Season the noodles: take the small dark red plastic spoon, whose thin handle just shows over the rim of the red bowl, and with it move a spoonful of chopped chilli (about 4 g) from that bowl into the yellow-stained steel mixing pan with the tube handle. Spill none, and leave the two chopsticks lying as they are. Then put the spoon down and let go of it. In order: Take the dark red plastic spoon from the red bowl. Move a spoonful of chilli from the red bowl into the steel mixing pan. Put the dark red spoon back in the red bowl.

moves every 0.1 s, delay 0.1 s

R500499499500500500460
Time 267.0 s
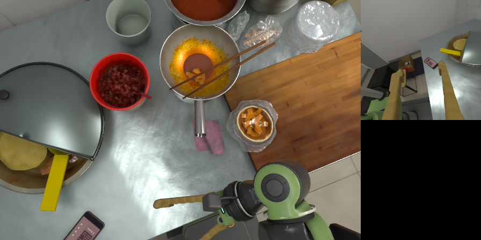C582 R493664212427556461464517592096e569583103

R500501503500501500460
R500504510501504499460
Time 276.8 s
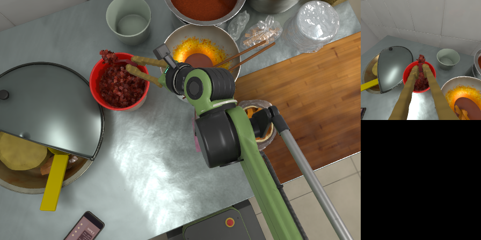C582 R472685310434564540552500586008e554591154

R541498503
R543498503500500499500
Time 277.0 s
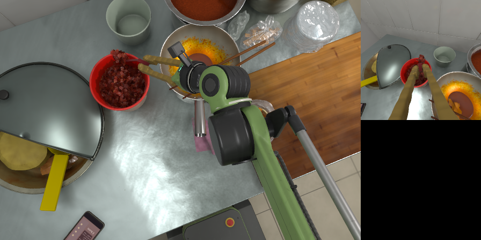C582 R480685310434564539552500586008e556590154

R544499504
R544499504499500499500
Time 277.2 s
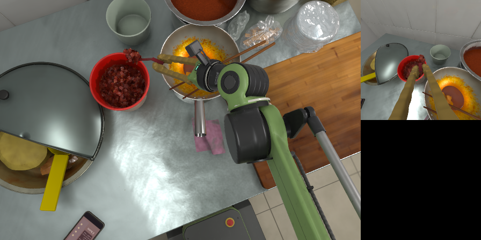C582 R489685311435565539551500586008e559590153

R544499504
R543499503499500498500
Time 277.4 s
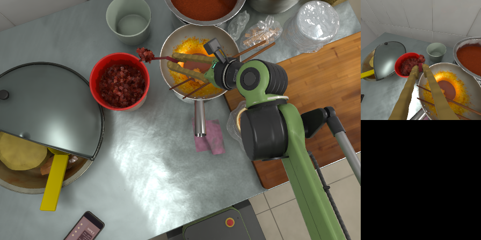C582 R498685312435565539551500586008e561590153

R543499503
R542499503
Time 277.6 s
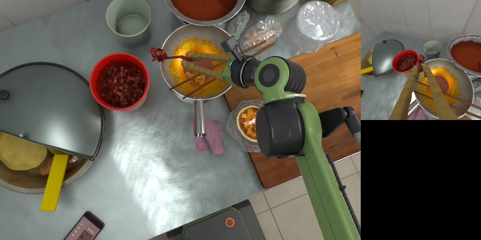C582 R507685313436566538551500586008e563590153

R540501504501500499500
R534507504503498497500
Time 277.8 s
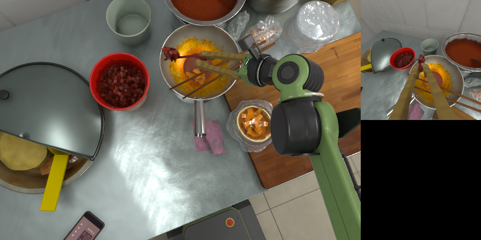C582 R516686314436567538551500586008e565590153

R528513503504495496500
R523518503506494496500
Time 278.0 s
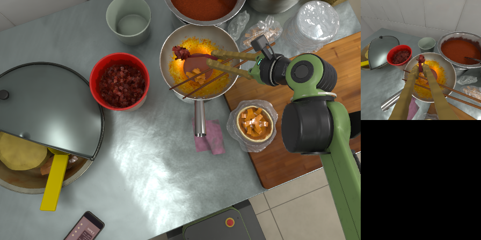C582 R523688315437567539550497587008e567590154

R518521503507493496500
R514521503507493496500
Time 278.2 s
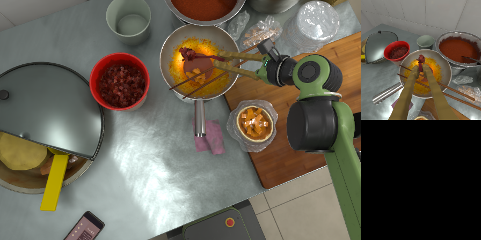C582 R527692315437567539545491589008e568591157

R511519503506493496500
R508513501504495497500
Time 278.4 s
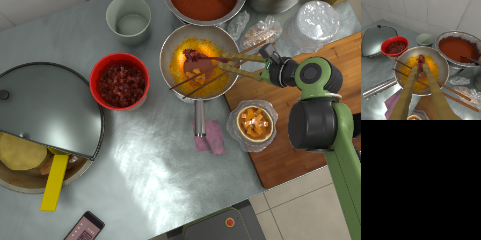C582 R530697316436567539540486591008e569592160

R505507500504496497500
R503502499511488493500
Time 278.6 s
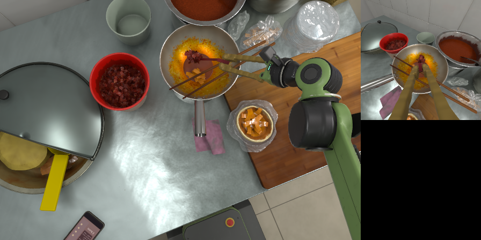C582 R531700317436567538537483591008e569593162

R501499499521478488500
R501498499528471484500
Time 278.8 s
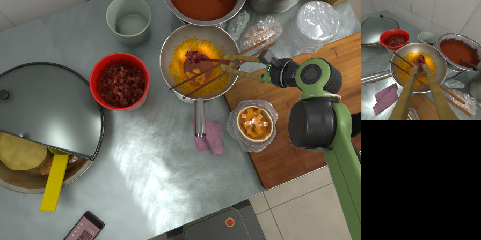C582 R532700317437567538525471592008e570593163

R500498499530469483500
R501498499531468483500
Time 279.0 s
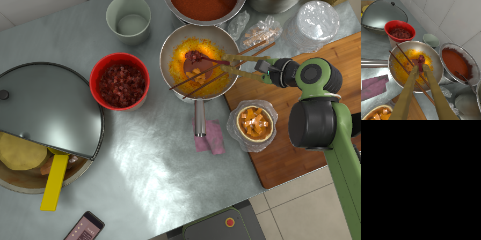C582 R532700317437567538500450587008e570593163

R501499499531468482500
R501499499532467482500
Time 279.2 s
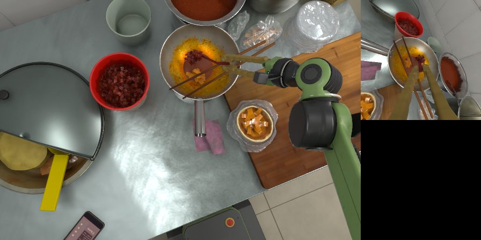C582 R532700317437567538474434571008e570593163

R500498499532467482500
R501499499530468483500
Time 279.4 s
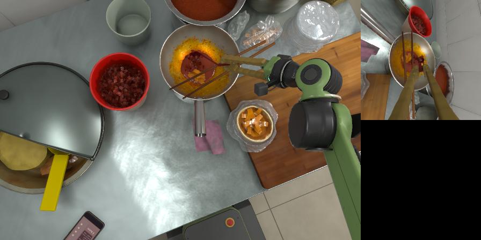C582 R532700317437567539450426545008e570593162

R500498498525473485500
R501498499519480488500
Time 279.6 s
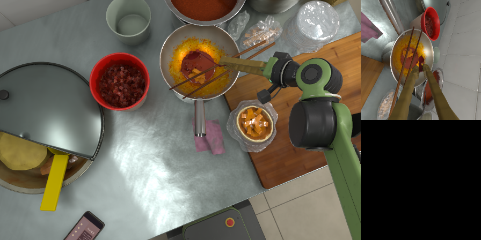C582 R532700317436567538433427517008e570593163

R501499499514486492500
R501499499509491495500
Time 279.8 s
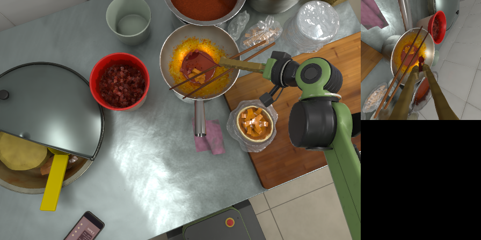C582 R532700317437568538427432499008e570593162

hold
R500498499
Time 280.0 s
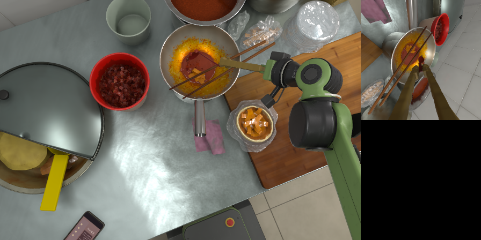C582 R532700317437567538425435491008e570593162

R500498499501500500500
hold
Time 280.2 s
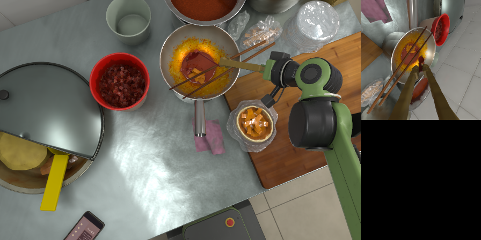C582 R532700317437568538425435491008e570593162

hold
R501499499
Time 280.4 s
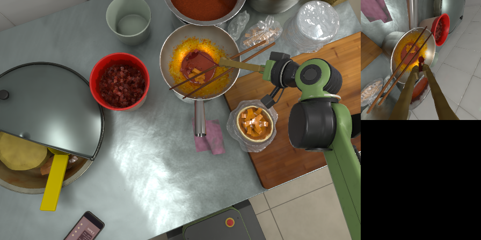C582 R532700317437567539425435491008e569593162

hold
hold
